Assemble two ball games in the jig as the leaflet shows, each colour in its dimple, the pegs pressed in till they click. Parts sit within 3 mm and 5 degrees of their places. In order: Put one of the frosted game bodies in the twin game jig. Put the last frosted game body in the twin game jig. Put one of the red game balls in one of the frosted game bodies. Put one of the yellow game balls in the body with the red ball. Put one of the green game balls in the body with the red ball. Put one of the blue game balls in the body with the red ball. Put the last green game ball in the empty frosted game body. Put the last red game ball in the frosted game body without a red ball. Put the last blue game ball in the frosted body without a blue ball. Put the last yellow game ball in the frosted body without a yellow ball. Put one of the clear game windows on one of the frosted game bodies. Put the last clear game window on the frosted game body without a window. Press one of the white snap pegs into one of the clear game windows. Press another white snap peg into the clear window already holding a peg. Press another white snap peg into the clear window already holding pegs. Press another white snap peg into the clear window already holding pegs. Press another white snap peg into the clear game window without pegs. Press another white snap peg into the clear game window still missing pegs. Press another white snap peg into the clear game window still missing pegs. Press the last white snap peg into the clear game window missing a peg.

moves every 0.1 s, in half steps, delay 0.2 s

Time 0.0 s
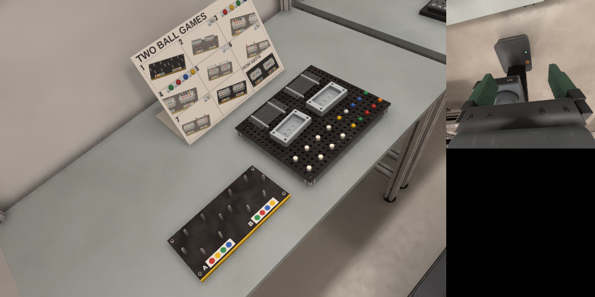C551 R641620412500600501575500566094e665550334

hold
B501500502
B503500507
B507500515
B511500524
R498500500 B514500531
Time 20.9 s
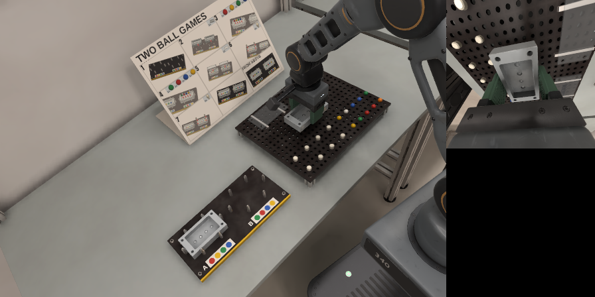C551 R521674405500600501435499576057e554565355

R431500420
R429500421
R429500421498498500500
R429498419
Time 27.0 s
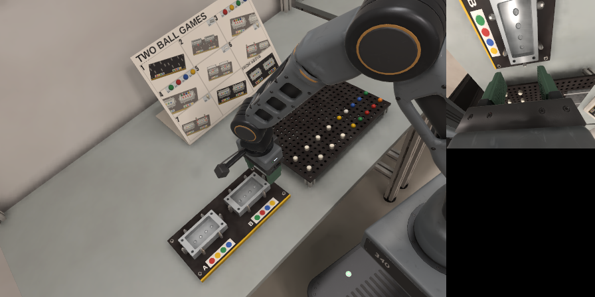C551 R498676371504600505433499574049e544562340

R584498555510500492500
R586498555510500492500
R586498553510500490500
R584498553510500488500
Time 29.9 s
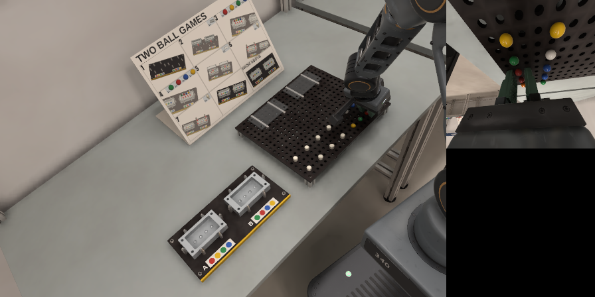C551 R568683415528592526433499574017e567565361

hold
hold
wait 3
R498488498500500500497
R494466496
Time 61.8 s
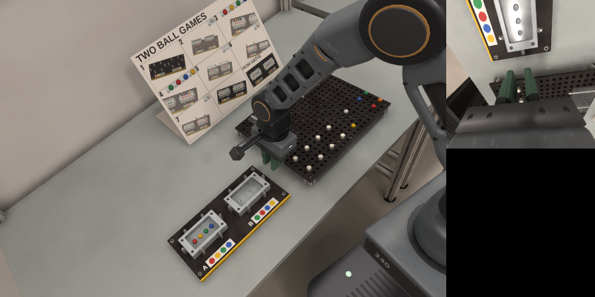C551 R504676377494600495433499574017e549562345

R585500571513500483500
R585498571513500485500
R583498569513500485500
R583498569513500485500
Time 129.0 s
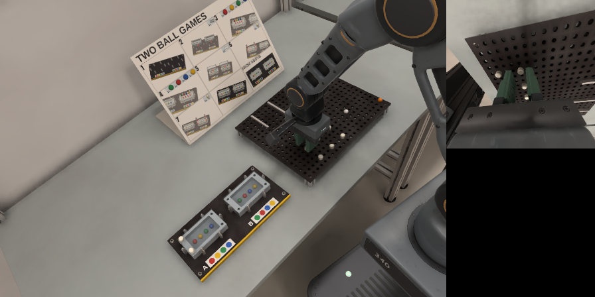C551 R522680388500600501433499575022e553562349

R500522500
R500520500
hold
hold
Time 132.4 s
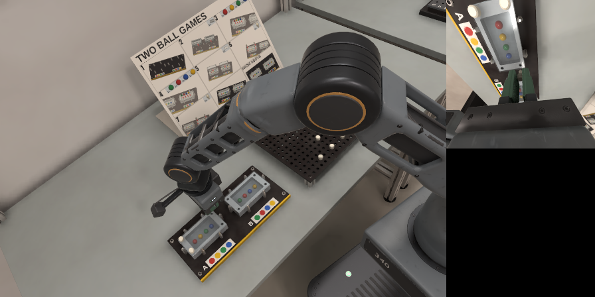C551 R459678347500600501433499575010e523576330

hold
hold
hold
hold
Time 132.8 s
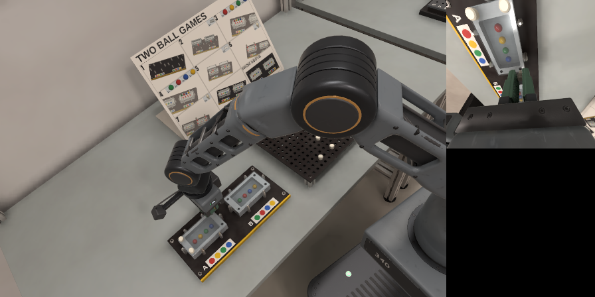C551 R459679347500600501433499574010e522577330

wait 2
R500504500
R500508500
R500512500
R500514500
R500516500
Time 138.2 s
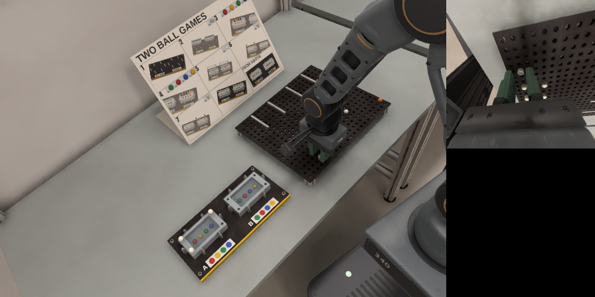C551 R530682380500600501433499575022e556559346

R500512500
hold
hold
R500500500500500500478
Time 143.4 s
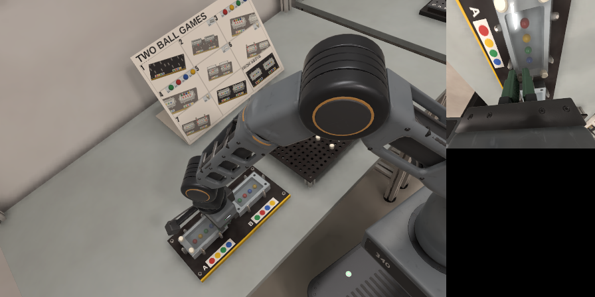C551 R465683339499600501433499574010e524574327

hold
hold
hold
R500498500500500500514
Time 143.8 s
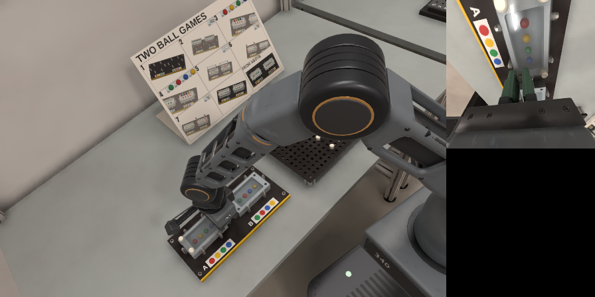C551 R465683339500600501433499574010e524574327

R500498500500500500512
hold
hold
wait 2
R504490504
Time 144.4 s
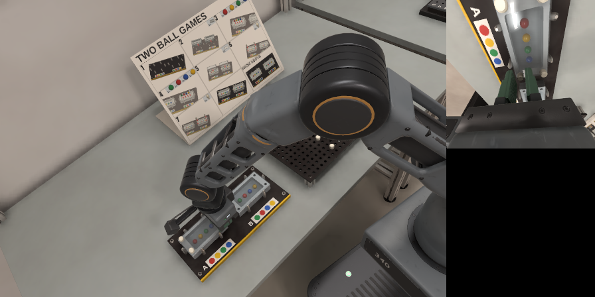C551 R465683339500600501433499574022e524574327

R510472508
R529464525
R554472546
R570486563
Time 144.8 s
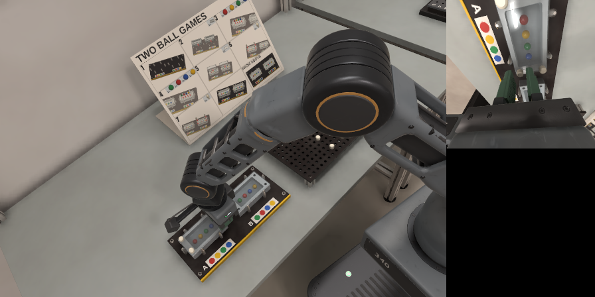C551 R467679341499600501433499574022e528570328

R579494569
R581498571
R583500571
R583500571
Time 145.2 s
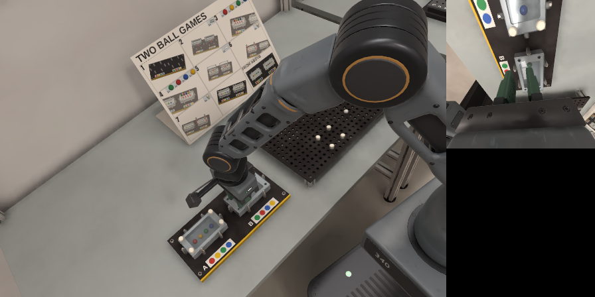C551 R482676354499600501433499574022e538564334

R583500571
R583500573500502498500
R581500573
R581500571
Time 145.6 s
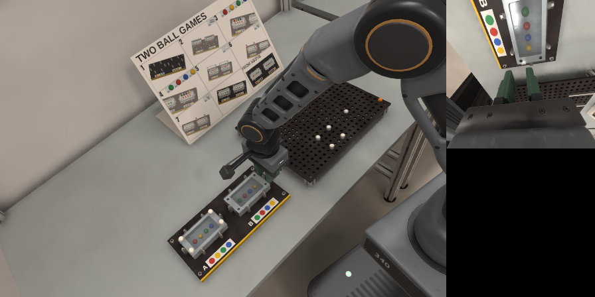C551 R500676369499600501433499574022e546561340

R583500571
R581502571
R579504569
R564512558
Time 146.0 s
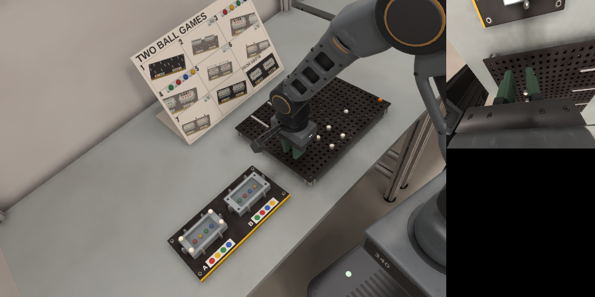C551 R518676385500600501433499575022e554560347

R543520538
R521520521
R508512510
hold
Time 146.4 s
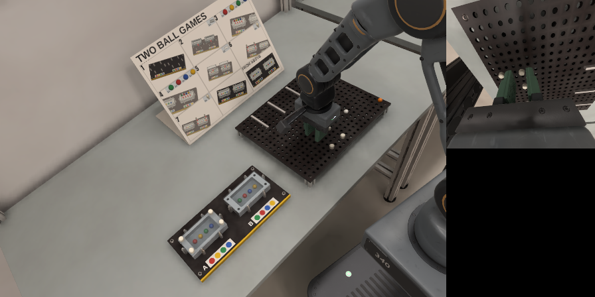C551 R530679395500600501433499575022e557562353

hold
hold
R500508500
R500516500
R500522500
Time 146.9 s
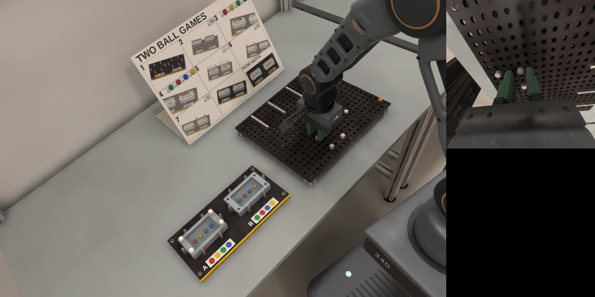C551 R531680396500600501433499575022e557563353

R500520500
R500512498
hold
hold
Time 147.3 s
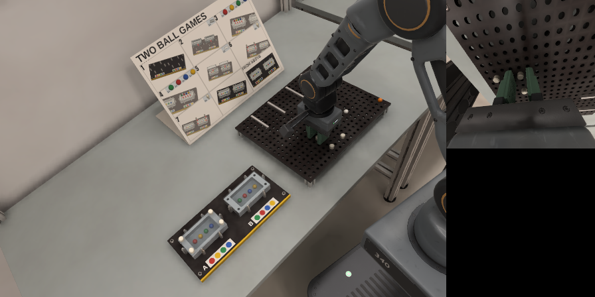C551 R531684396500600501433500575022e555565356

hold
R500500500500500500478
hold
hold
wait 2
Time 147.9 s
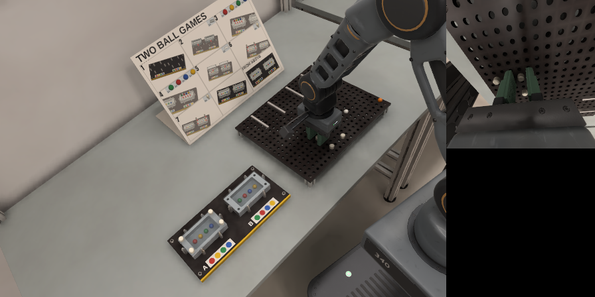C551 R531685396500600501433499575016e555565356

hold
R500488500
R500466500
R488450492
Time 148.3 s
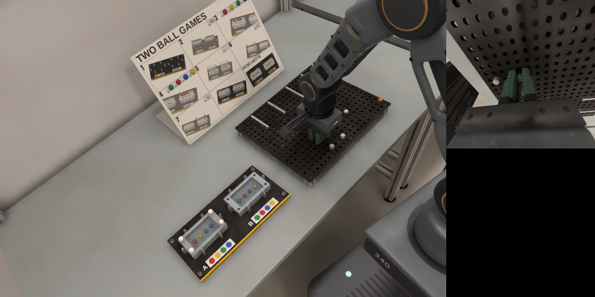C551 R531684396500600501433499575010e556564355

R465444479
R443454464500500500500
R426472453
R416488445
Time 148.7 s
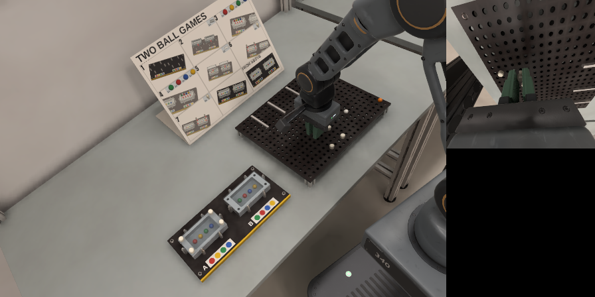C551 R526674393500600501433499575010e557559347

R414498443
R414502443
R414502443
R412500443
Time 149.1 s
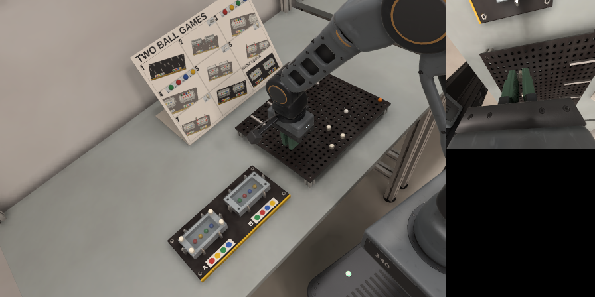C551 R508671381501600502433499575010e550560342

R412500443
R414502443
R414504443
R416508445
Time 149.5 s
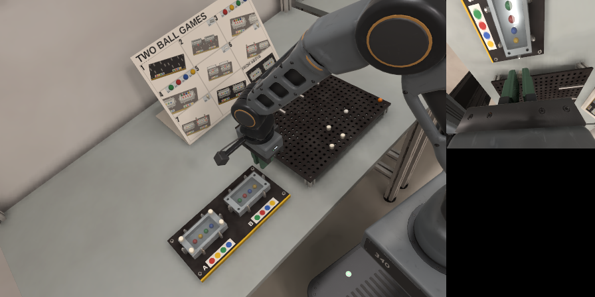C551 R489671369500600501433499575010e541564338

R420518449
R439528460
R465538477
R488532492
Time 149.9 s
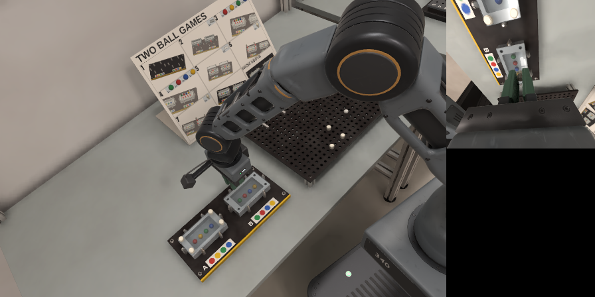C551 R472674357500600501433499575010e530570334

R496518498
hold
hold
hold
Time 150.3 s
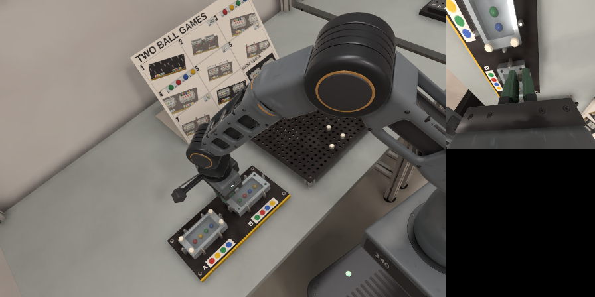C551 R469679355500600501434499575010e528573335

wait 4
R500504500
R500510500
R500512500
R500514500
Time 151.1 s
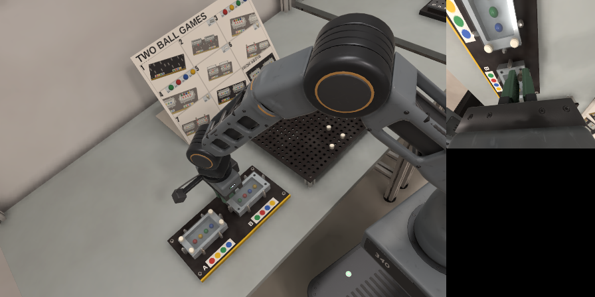C551 R469680356500600501433499575010e527573335

R500516500
R500518500
R500518500
R502520500
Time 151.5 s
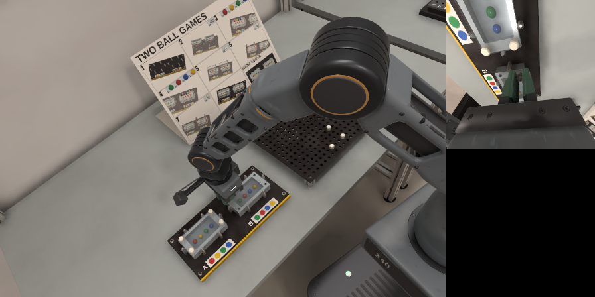C551 R469682356500600501433499575010e526574335

R502518500
hold
hold
R502506500
R502498500
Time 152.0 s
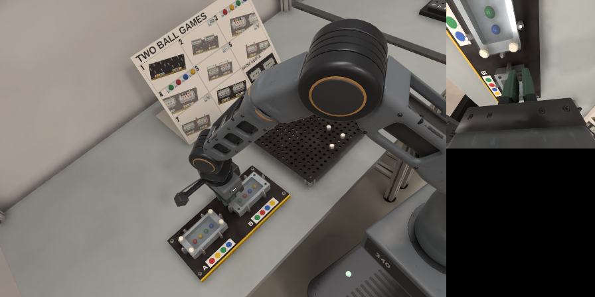C551 R469683356499600501433499575010e526575335

hold
hold
R500498500
hold
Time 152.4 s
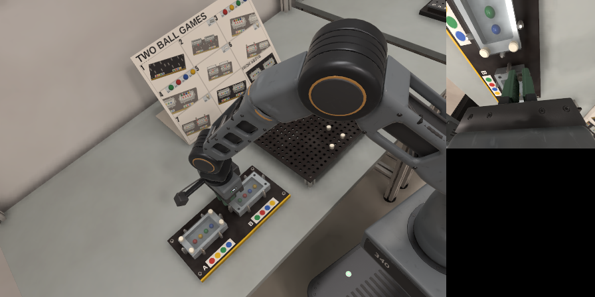C551 R469683356500600501433499575010e526575335

R500498500500500500515
R500498500500500500512
hold
hold
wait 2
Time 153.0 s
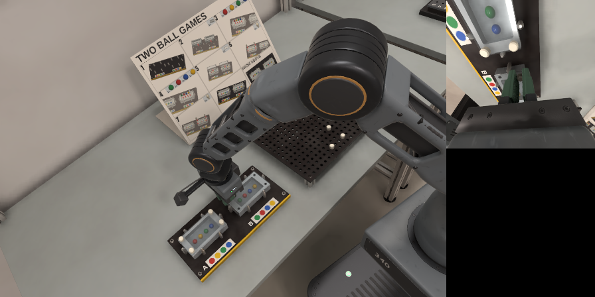C551 R469683356500600501434499575019e526574335

R502498500
R510482504
R522466509
R551466524
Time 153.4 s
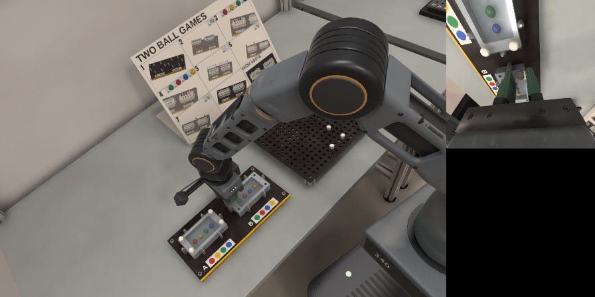C551 R470681356500600501433499575022e527573335

R577478537
R594490545
R600496546
R602500546
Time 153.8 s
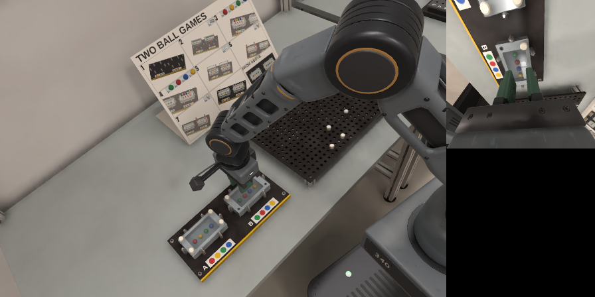C551 R484676363499600501433499575022e537566337

R600500546
R600500546
R600500546
R602500546
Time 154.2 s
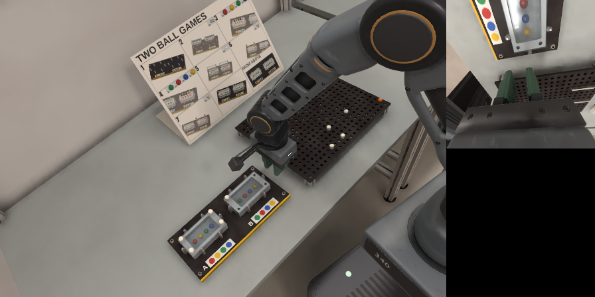C551 R506676373499600501433499575022e548561341

R600500546
R598502546
R590506543
R567516532
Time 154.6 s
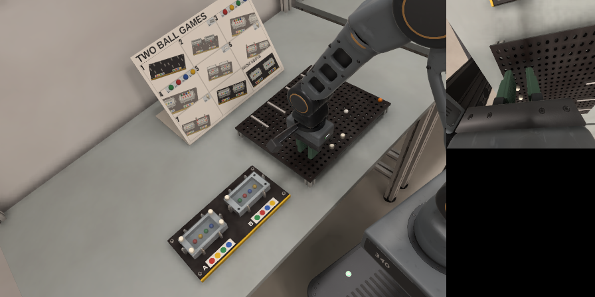C551 R528676383499600501433499575022e558558344

R543522520
R520518509
R506506504
hold
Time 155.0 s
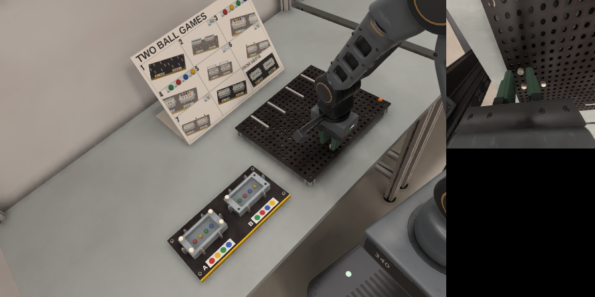C551 R538680387500600501433499575022e561559348

hold
R498508500
R500518500
R500522500
R500518500
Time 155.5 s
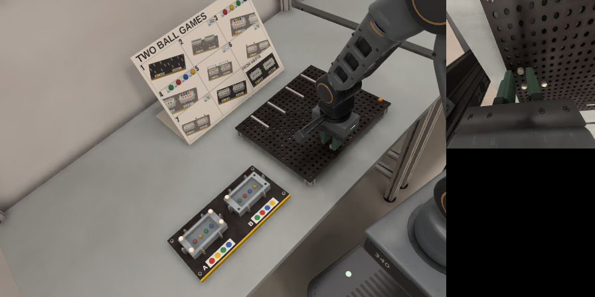C551 R538681387500600501434499575022e560560350

R500512500
R500504500
hold
hold
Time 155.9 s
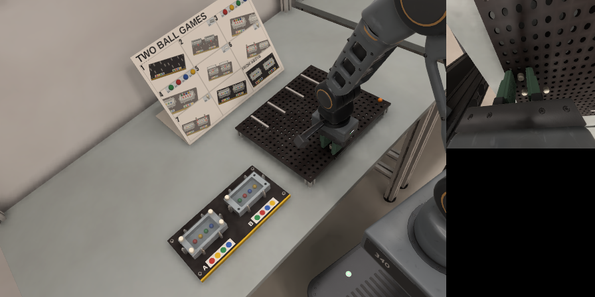C551 R538685387500600501433499575022e559561352

R500500500500500500478
hold
hold
hold
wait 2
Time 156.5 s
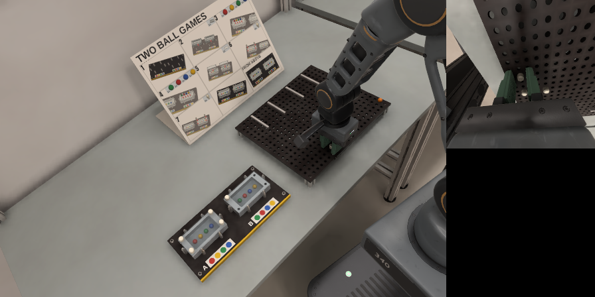C551 R538685388500600501433499575015e559561352

hold
hold
R500496500
R500478500
R496458498
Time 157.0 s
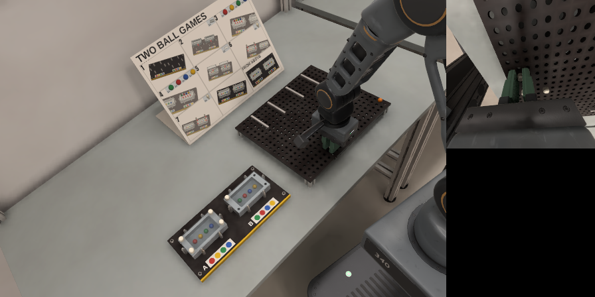C551 R538684388500600501433499575010e559561352

R477446485
R455446472
R432462458
R418482449
